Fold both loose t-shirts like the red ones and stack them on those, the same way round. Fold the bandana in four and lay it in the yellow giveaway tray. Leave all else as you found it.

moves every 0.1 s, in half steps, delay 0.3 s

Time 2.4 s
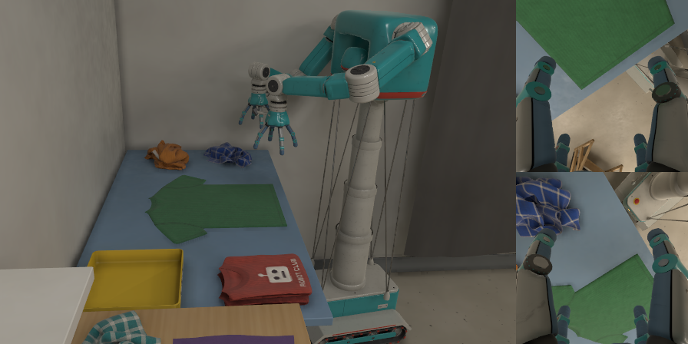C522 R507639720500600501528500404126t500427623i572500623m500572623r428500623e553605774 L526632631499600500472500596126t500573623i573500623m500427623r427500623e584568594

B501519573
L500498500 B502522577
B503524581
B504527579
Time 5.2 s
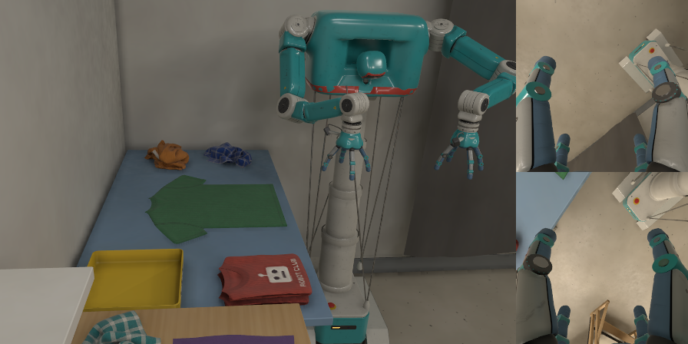C522 R580639598499600501600500505126t500427623i572500623m500572623r428500623e538605654 L671633595499600499400499495126t500573623i573500623m500427623r427500623e721568647

B503571475
L499500498 B507571454
L494498496 B509570440
R494498502 L494496500 B510569431
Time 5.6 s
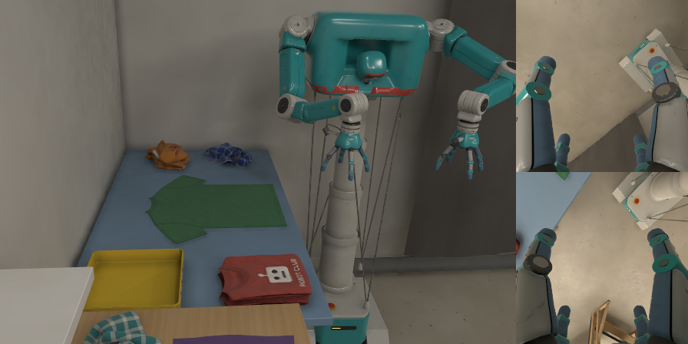C522 R580639597500600500600500505126t500427623i572500623m500572623r428500623e538605652 L671632594499600499400499495126t500573623i573500623m500427623r427500623e721568645

B512566425
L501498502 B515564418
B518561411
R495502498 B519559404
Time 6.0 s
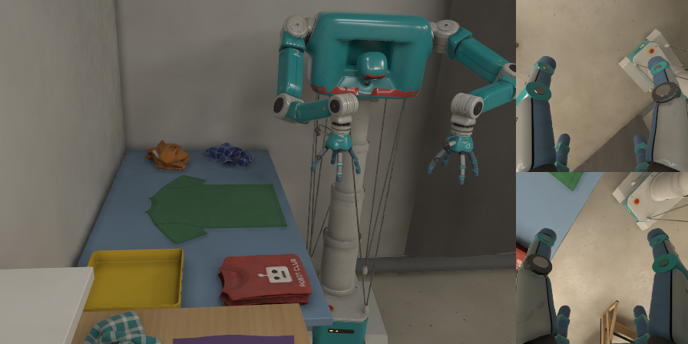C522 R570639595500600501600500496126t500427623i572500623m500572623r428500623e535605654 L660632584499600499400499504126t500573623i573500623m500427623r427500623e716568633

B520556400
L501496502 B521552400
B524548397
R497500497500502500500 B526545391
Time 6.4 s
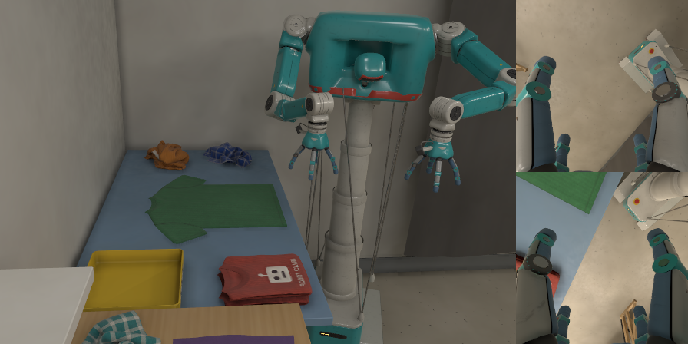C522 R551639596500600501597500477126t500427623i572500623m500572623r428500623e527605660 L637632568499600499403499523126t500573623i573500623m500427623r427500623e702568607

L495500498500502500500 B527542387
R499496503 B527539388
B528534390
R498498501 B529530391
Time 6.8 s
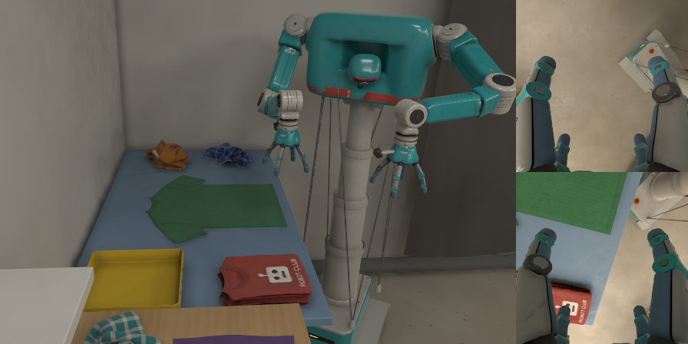C522 R528639601500600501589500455126t500427623i572500623m500572623r428500623e520605669 L606632555499600500410499544126t500573623i573500623m500427623r427500623e679568579

L498498501 B530527389
B530523390
B530520394
B529516399
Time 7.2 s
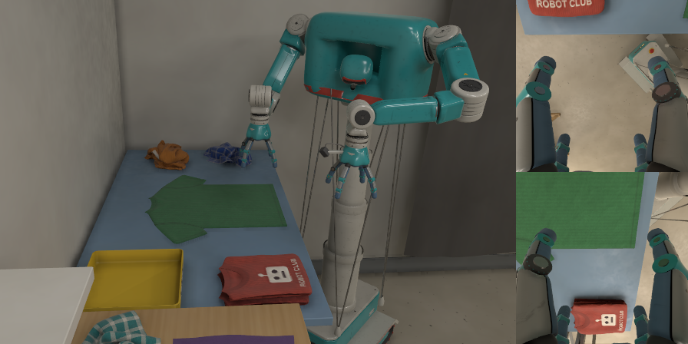C522 R503639614500600501574500433126t500427623i572500623m500572623r428500623e513605683 L565633548499600500426499567126t500573623i573500623m500427623r427500623e637568549

B529513401
B527510405
B526507411
B525505418
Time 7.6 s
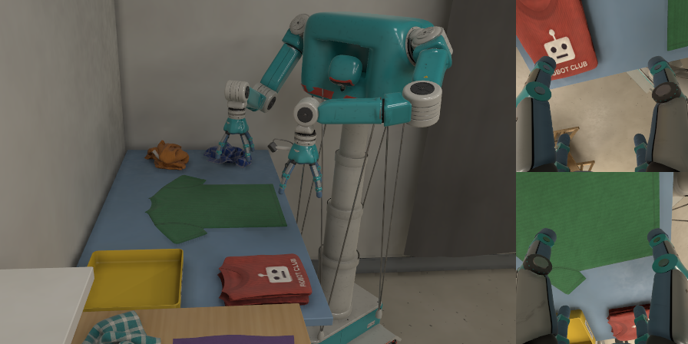C522 R486639629500600501557500418126t500427623i572500623m500572623r428500623e510605693 L531632550499600500443499582126t500573623i573500623m500427623r427500623e601568535

B523502428
B521500438
B518498450
R502498499500498500500 L504496499500498500500 B515497464
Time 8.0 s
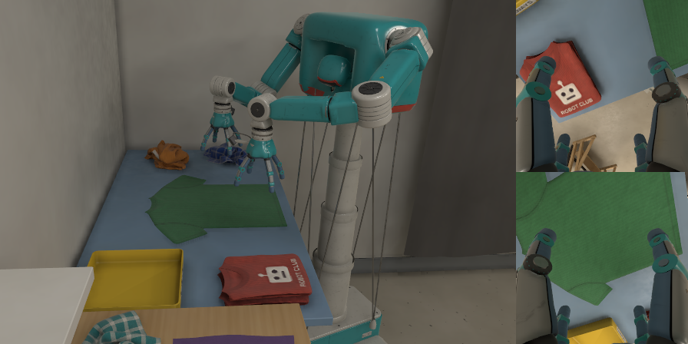C522 R474639645500600501540500408126t500427623i572500623m500572623r428500623e511605703 L503633559499600500460499592126t500573623i573500623m500427623r427500623e569568530

B511495476
R502496499 B507494486
R504496499 L507496502
hold
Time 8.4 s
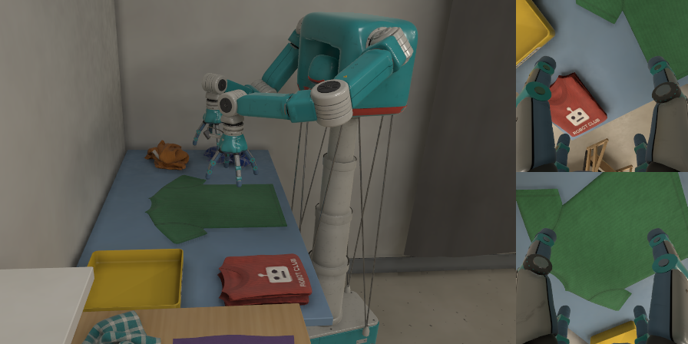C522 R467639655501600501530500405126t500427623i572500623m500572623r428500623e512605709 L487633566499600500470500595126t500573623i573500623m500427623r427500623e550568530

R504496500
hold
hold
L500498500
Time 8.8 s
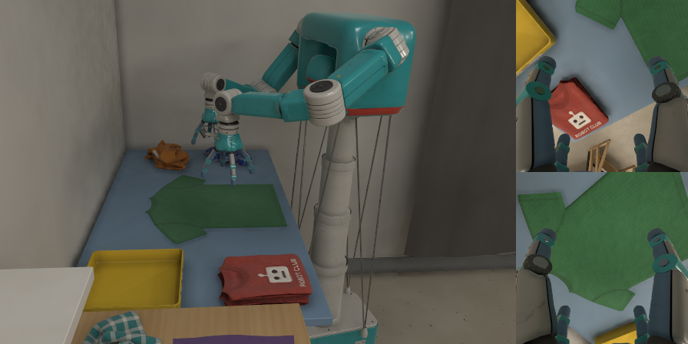C522 R467639655500600501529500404126t500427623i572500623m500572623r428500623e511605709 L486632567499600500471499596126t500573623i573500623m500427623r427500623e548568530

hold
hold
hold
hold
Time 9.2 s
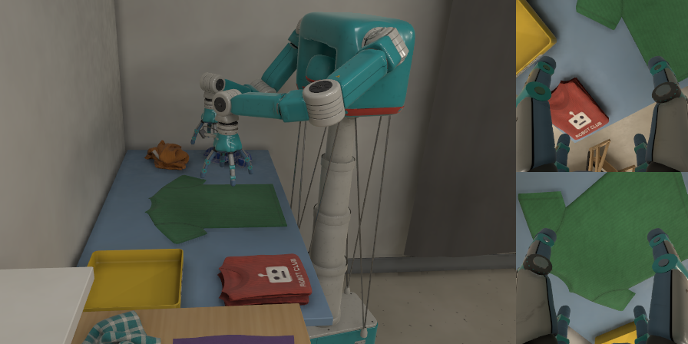C522 R467639655501600501529500404126t500427623i572500623m500572623r428500623e511605709 L486633566499600500471499596126t500573623i573500623m500427623r427500623e548568530

B500500500
R502502499 L503502501
R500514500e492512507 L501514502e497512499
R503528501e487526511 L502528499e497524497
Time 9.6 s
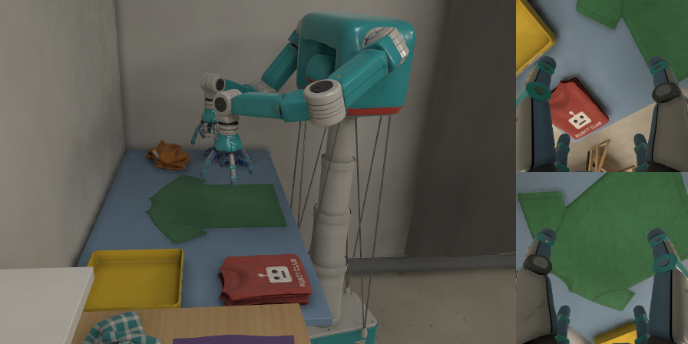C522 R467639655500600501529500404126t500427623i572500623m500572623r428500623e511605708 L486632566499600500471499596126t500573623i573500623m500427623r427500623e548568530

R503538501e488536513 L502538499e497534497
R502546499e491538510 L500546500e497540499
R500550500e495540508 L502550499e498542501
R503544501e494538507 L503544501e500540500
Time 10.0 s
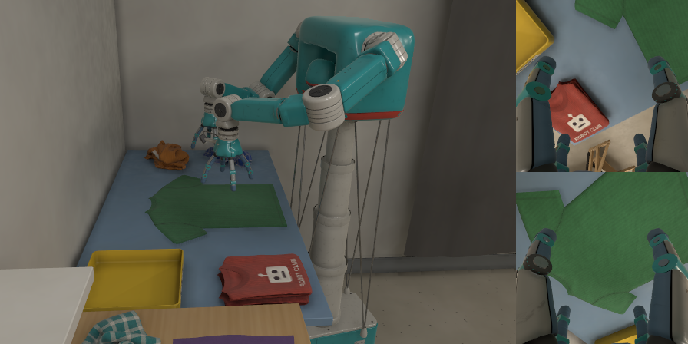C522 R467645655500600501529500404126t500427623i572500623m500572623r428500623e509610710 L486639566499600500471499596126t500573623i573500623m500427623r427500623e547573529

R503536501e494536507 L503536501e500538500
R503536501e496536506 L503536501e500538500
R502534499e495536504 L502534499e497534499
R502538499e493538505 L500538500e497536499
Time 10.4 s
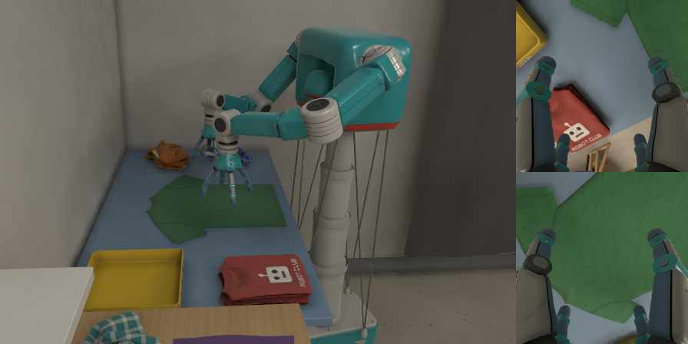C522 R467655655500600501529501404126t500427623i572500623m500572623r428500623e508616712 L486648566499600500471499596126t500573623i573500623m500427623r427500623e547580530

R500540500e493538505 L500540500e498540501
R501538502e493536505 L501538502e500540500
R503536501e494536507 L503536501e499538498
R503536501e492536507 L503536501e499536498
